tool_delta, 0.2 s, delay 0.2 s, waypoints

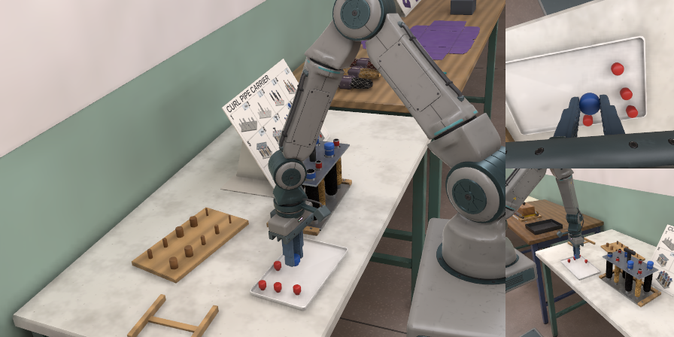R 9 840 1180, -1 100 1, -59 0 -81, 25. Base. Camera 906, -5 46 89, 99 10 0

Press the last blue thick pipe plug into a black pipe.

R468417429499501500475 B500500499
